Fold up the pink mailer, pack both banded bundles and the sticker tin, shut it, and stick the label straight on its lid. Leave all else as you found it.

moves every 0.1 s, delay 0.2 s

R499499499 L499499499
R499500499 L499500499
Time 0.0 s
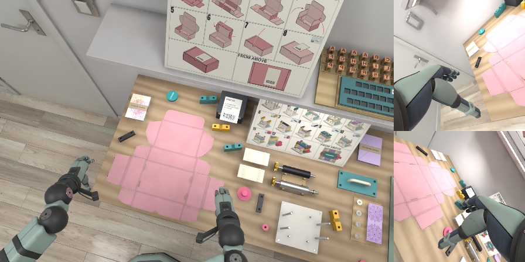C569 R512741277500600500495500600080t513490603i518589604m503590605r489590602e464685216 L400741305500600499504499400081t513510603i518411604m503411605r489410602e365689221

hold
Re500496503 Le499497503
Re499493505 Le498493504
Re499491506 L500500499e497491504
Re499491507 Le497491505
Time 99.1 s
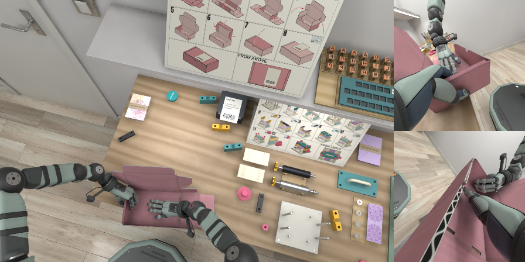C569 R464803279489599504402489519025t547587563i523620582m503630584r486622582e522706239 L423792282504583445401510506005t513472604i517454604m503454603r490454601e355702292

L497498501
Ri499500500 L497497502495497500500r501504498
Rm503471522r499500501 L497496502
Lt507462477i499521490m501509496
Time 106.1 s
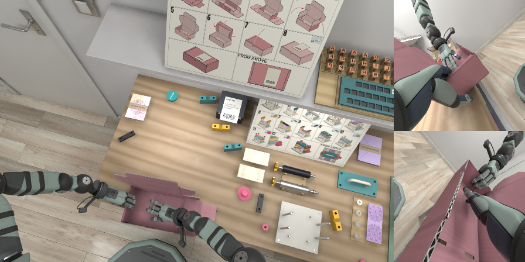C569 R463797274493600503408493538015t547587563i522621581m508609601r485621582e527700234 L420791284519597488404521518043t513487605i519432605m504431605r490430601e344694287

R539500500501492503500m499504498 L502470501503500501500e492479490
R541500501501492503500m499507497 L503469500502500504500r500501500e498476491
R540500501501492503500m497511494 L504469500501500505500
R540501501501492503500m496516489 L507471501501500505500
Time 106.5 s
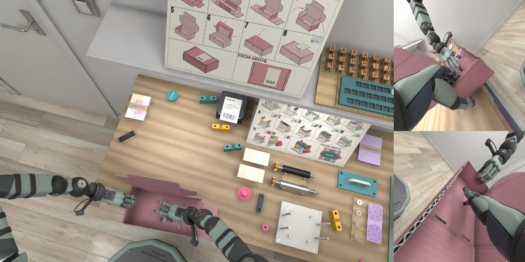C569 R476797274490599503405490529013t547587563i522621581m508606603r485621582e532699228 L420781285519598496404519520051t513493605i518428605m504429605r489427602e341686283

R543502499501495503500m497514489 L522484499501498506500
R549502497501498503500m498510491 L540497496501496508500
R553503495501500503500m499506494e512510484 L550505494501495509500
R553503495500500503500m500505494e510512485 L550509493501495508500
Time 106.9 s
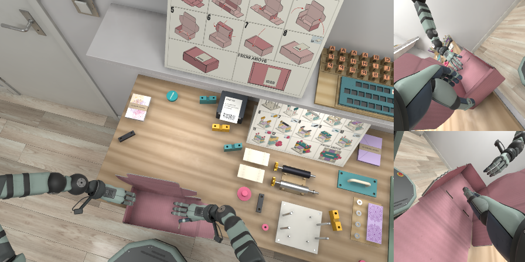C569 R493797274485599503403485521022t547587563i522621581m504623592r485621582e535701224 L426772285510599498402511519052t513493605i518428605m504429605r490428602e351677284

R551502494500500503500 L536520494501496505500
R547501498501500503500 L519531497501498503500
R533500517500500501500m500501499 L505535499
R517499537500500498500 L499533500
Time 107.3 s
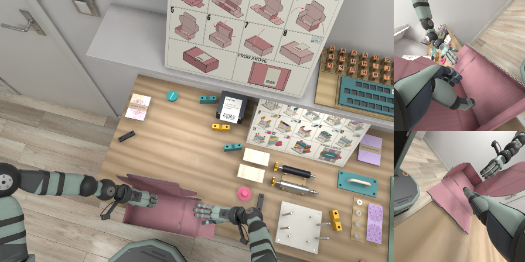C569 R516798271480598504404480520024t546587563i522621581m504628586r485621582e539706218 L444778283500600500401500513052t513493605i518428605m504429605r490428602e372680289

R508499547500500497500 L498528501
R506499546 L498523500
R493499536500500498500 L499516499
R476499524 L499511499
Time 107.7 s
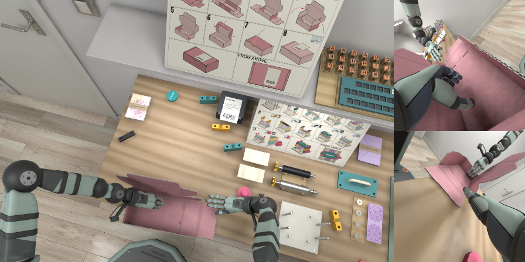C569 R524798286481598504404481520025t546587563i522621581m504629585r485621582e531717229 L445792283499600500401499512052t513493605i518428605m504429605r490428602e376689292

R461499517 L499509499
R456500511 L498509499
R469500506 L498510499
R489500502
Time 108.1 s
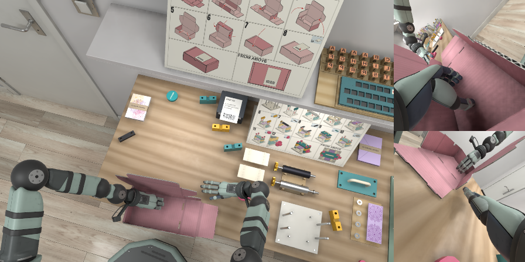C569 R514798297483598504404482520025t546587563i522621581m504629586r485621582e526717236 L445795283500600500401500512052t512494604i518430605m504429605r490428602e377691293

Li500498500
R500500500
Lt500497500i500497500
Li500496500m499499500
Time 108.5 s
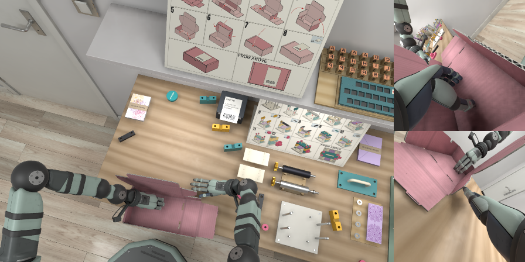C569 R509798298483598504404483520025t546587563i522621581m504629586r485621582e525716236 L446795283500600500401500513052t512495604i518431605m504429605r490428602e378691293

Lm499499501
Lt501496501
Li500495501
R499500501
Lt501495500m499499501
Lt501495500
hold
Lm500499501
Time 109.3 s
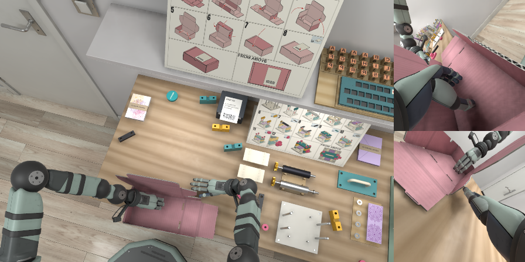C569 R508798298483598504404483520025t546587563i522621581m504629586r485621582e525717236 L445795283501600500401500513053t512494605i517429606m503429605r490428602e377692293

R500500498 L496510498t501495500i501496499
R499500494 L495510494e499509502
R499499493 L495510492t502495500e499509502
R498499495 Lt502494501i500501500
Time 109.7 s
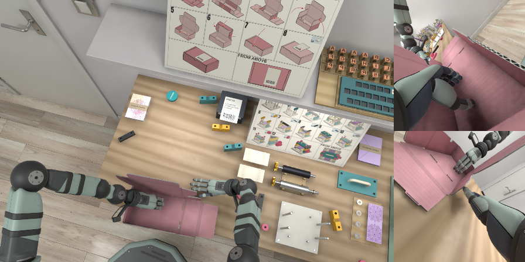C569 R508799297483598504404483520025t546587563i522621581m504629586r485621582e526716236 L445795282501600501401501512054t512494604i518426605m503428605r490428602e377692293

Lt504494501i499503501
hold
Lt506494501i500502500
Lt505494500i500502500m501501500
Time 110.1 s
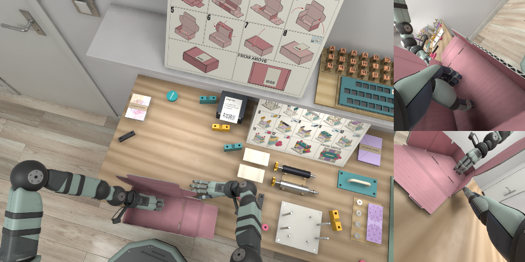C569 R508798296483598504404483520025t546587563i522621581m504629586r485621582e527715235 L445795282501600501401500512053t509494605i517427606m502428605r490428602e377692293

Lt504488500i500506500m501503500
R501500494 Lt504480497i500510499m501506499
R504500483 Lt505478497i500511499m501507499
R507499474 Lt505481498m500505499
R507499470t501500500 Lt504490500i500506500m500500501
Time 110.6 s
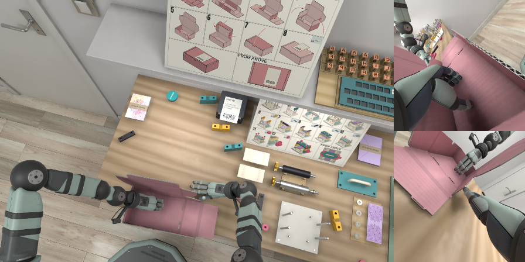C569 R508799293483598504404483520025t546588563i522621581m504629586r485621582e528713233 L445795281500600501401500512044t509488604i517430605m503433605r490428602e377692293

R503499470 Lt503500501i500503501m500497501
R496499471e514489482 Lt503503501i500501501
R489499473500500501500t501500500i502499501 Lt503505501m500497500
R483499476500500502500i503499501 Lt503506501i501499500m500497500
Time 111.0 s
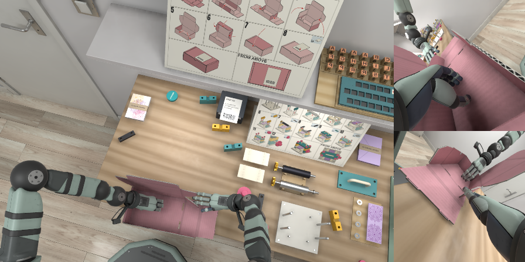C569 R509798281483598504404483521025t547587563i520621581m504629586r485621582e535707225 L445795281501600500401501512037t510483604i517432605m503433605r490428602e377692293

R478499480500499503500 Lt502506501i501498500
R474500487500499503500t499501500i503500500 Lt502507501i501497500
R471501495500500502500i500501499 Lm500499500
R470500503500500502500 Lt502508501
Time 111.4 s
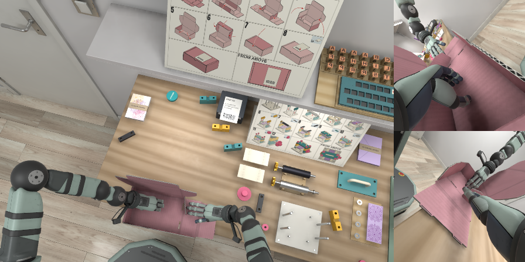C569 R501798273479598504404479520024t548587563i523620582m503628586r485621582e538705221 L445795281501600501401501512039t510483604i517433605m503430605r490428602e377692293

R474500512t498501500m501501499
R479501519t500499500r500501499 Li500496500
R486501520t501500500r500501499
R493500512t501500500
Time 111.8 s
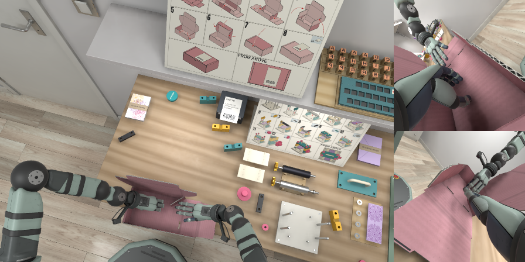C569 R491799277478597504405477520025t546588562i523621581m504629585r486621582e535706226 L445795281501600501401501512039t510483604i517433605m503430605r490428602e377692293

R502499499r499501500
R512498485
R521498477t501500500r497500500
R528499478
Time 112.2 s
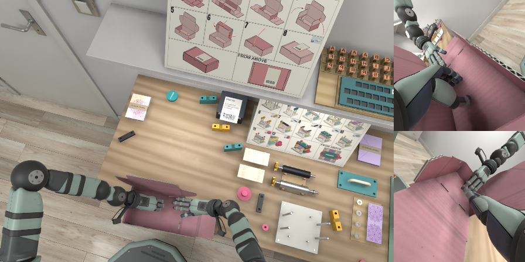C569 R491799278478597504405477520025t547587562i523621581m504629585r486622581e534706226 L445795281500600501401500513040t510483603i517432605m503430605r490428602e377692293

R531499484
R533500490t498501500r501500500
R534500490t497501500r501500500
R533500480500500499500
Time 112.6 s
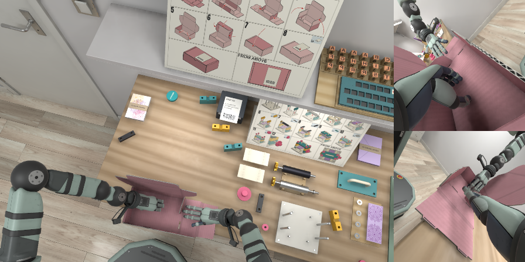C569 R504798270478597505405477520025t548587562i523621581m504629585r484621582e539704219 L445795281500600501401500513040t510483603i517432605m503430605r490428602e377692293

R530499472500500498500t499500500e511496478
R529499468t501500500e510495478
R524499473e507496483
R512500486
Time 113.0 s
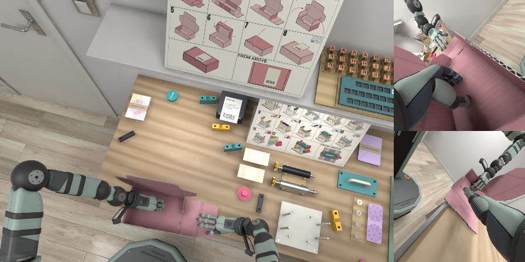C569 R517798260479598505404478520025t546588562i523621581m504629585r485621582e543702210 L445795281500600501401500513040t510483603i517432605m503430605r490428602e377692293

hold
hold
hold
hold
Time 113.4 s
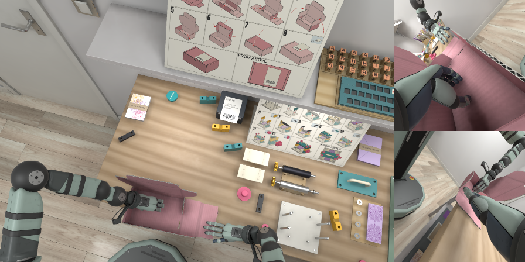C569 R520799256479598505404478520025t547587562i523621581m504629585r485621582e543702208 L445795281500600501401500513040t510483603i517432605m503430605r490428602e377692293

R496499480499500498500
R493498461
R492497451500500498500
R490498454500500498500
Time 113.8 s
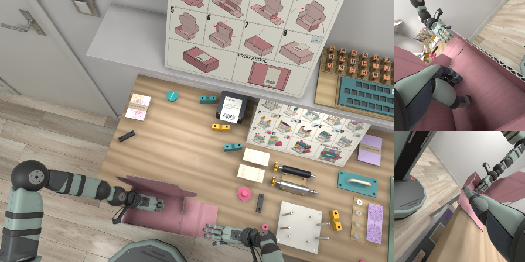C569 R519798248481598504404480520025t547588562i523621581m504629585r485621582e544698204 L445795281500600500401500513040t510484603i517432605m503430605r490428602e377692293

R481499466e503492479
R470500482499500499500e501497491
R460500496e500501502
R459500507
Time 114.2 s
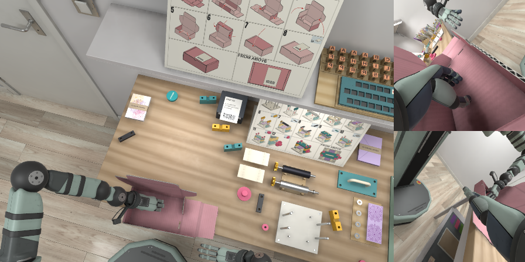C569 R511798234482598504404482520025t547588562i523621581m504629585r485621582e546694195 L445795281500600501401500513040t510484603i517432605m503430605r490428602e377692293

R474501516
R494500524
R506499528
R506499529
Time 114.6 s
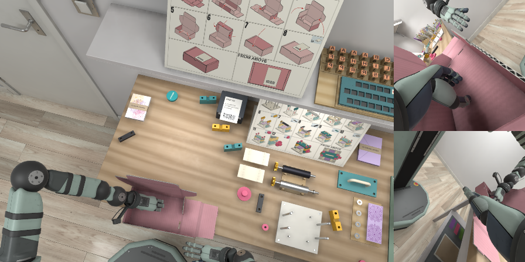C569 R501798240483598503404483520025t547588562i523621581m504629585r485621582e545696201 L445795281500600501401500513040t510483603i517432605m503430605r490428602e377692293

R503499529
R499499529501500501500r498500500
R492499527501500502500
R486500525501500502500r497500500
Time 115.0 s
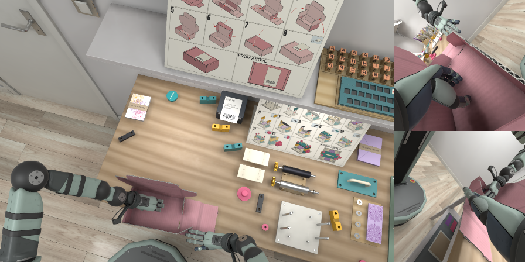C569 R503798252482598504404482520025t547588562i523621581m504629585r487621582e543698209 L445795281500600501401500513040t510483603i517432605m503430605r490428602e377692293

R481500520500500502500r497501499
R476501514500500503500r499501499
R472501508m498500500r501500500
R471500502
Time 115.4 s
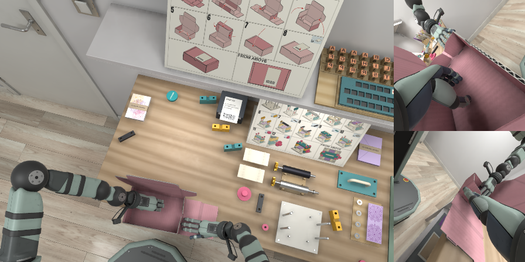C569 R496798261479598504404478520024t547588562i523621581m505629586r484622582e540701216 L445795281500600501401500513040t510483603i517432605m503430605r490428602e377692293

R474500493
R479500486e503502495
R488500488e503503495
R498500494m501500500e501501498
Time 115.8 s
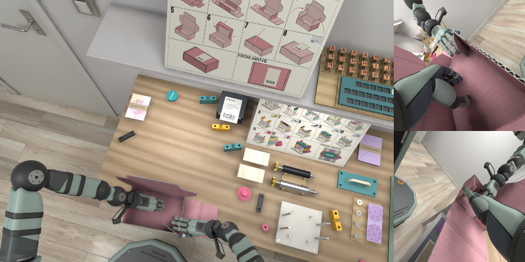C569 R485799259478597504405478520024t547588562i522620582m503629586r485621582e539702217 L445795281500600501401500513040t510483603i517432605m503430605r490428602e377692293

R511500504500500500500
R522499510i504500500
R530499507
R533500499
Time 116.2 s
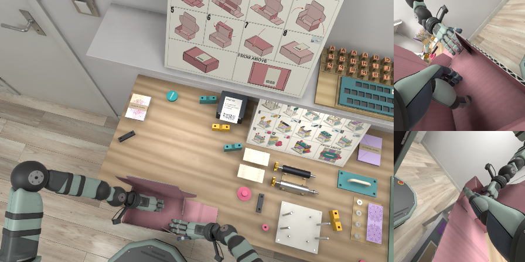C569 R489799260478597504405477520024t547588562i522621581m504629586r485621582e540702216 L445795281500600500401500513041t510484603i517431605m503430605r490428602e377692293

R534500494i499500500
R534500490i499500500
R537499484500500499500
R537498477500500498500
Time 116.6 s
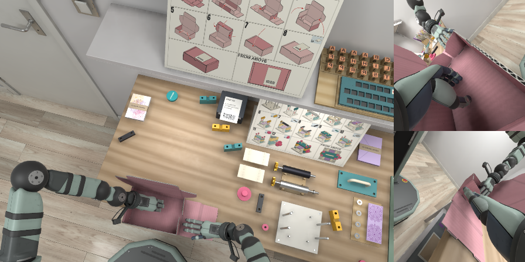C569 R504799257478597504405477520024t547588562i523621581m504629586r485621582e542701212 L445795281500600500401500513041t510484603i517431605m503430605r490428602e377692293

R529501467503502499500
R516505458507504500500
R506508453509505500500e511503451
R501509454510506500500
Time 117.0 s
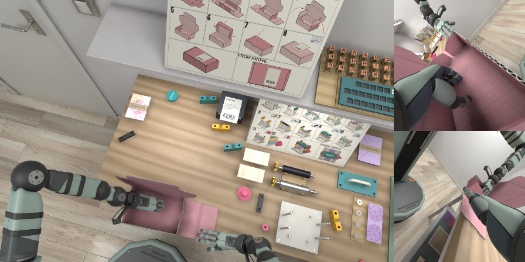C569 R516799244479597510405477522024t547588562i523621581m504629586r485621582e546699199 L445795281500600500401500513041t510484603i517431605m503430605r490428602e377692293

R499506470507504501500
R498502490
hold
hold
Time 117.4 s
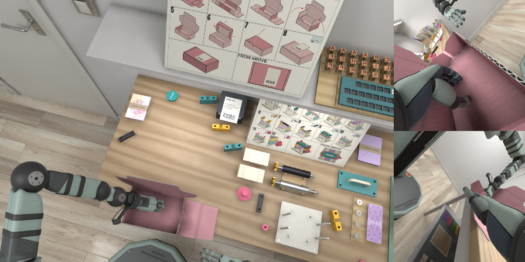C569 R516802232479595521407474524024t547588562i523621581m504629586r485621582e548701185 L445795281500600501401500513041t510484603i517431605m503430605r490428602e377692293

hold
hold
R499512498500501500500
R500525497500502500500
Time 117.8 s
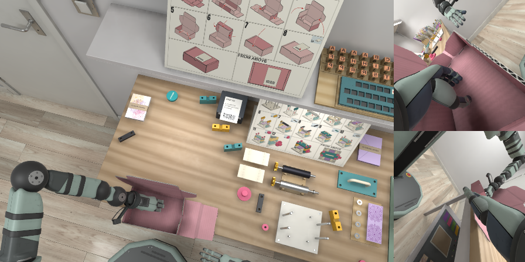C569 R515802232479596521407474524024t547588562i523621581m504629586r485621582e548701185 L445795281500600500401500513041t510484603i517431605m503430605r490428602e377692293

R501532498
R502530503
R501518513
R502505523
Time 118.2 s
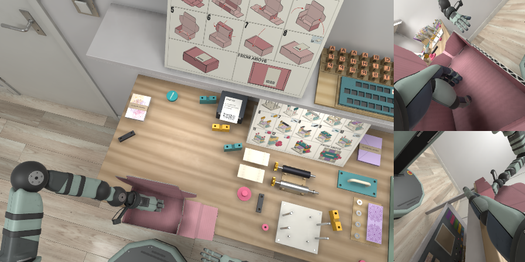C569 R516814231479596521407474526024t547588562i523621581m504629586r485621582e548710190 L445795281500600500401500513041t510484603i517431605m503430605r490428602e377692293

R502499528
R502498526
R502494517
R501487508
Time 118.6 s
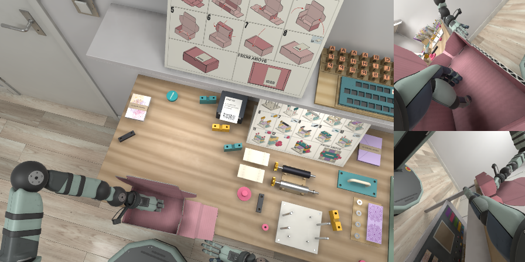C569 R518815241479596521407474526024t547588562i523621581m504629586r485621582e547713197 L445795281500600500401500513041t510484603i517431605m503430605r490428602e377692293

R500474507499499501500
R501464512497498503500
R501466524493495506500
R499473534491492509500
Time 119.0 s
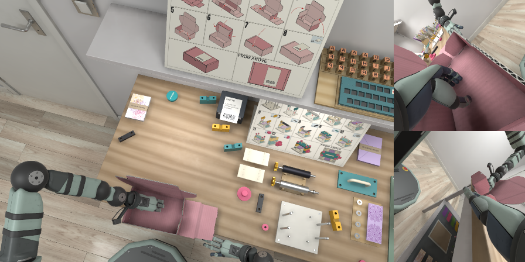C569 R519806246477595519407473525024t547588562i523621581m504629586r486621582e547707197 L445795281500600501401500513041t510484603i517431605m503430605r490428602e377692293

R491474537493494507500m499501499
R483470533496497504500
R474466523
R469469514e499483498
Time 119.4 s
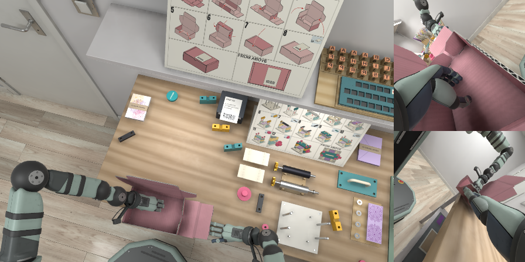C569 R516794260467594508408466521024t547588562i523621581m504627587r486621582e544704207 L446795281500600500401500513041t510484604i517431605m504430605r490428602e377692293

R478480507e500490497
R491492502m499502497
Rm499502497
Rm499503496
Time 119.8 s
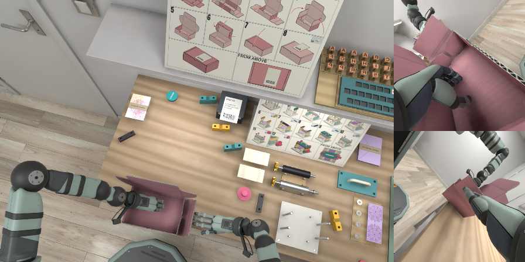C569 R507785263467594507408466521024t547588562i523621581m504628587r486621582e544699207 L445795281500600500401500513041t510484603i517431605m503430605r490428602e377692293

hold
hold
hold
hold
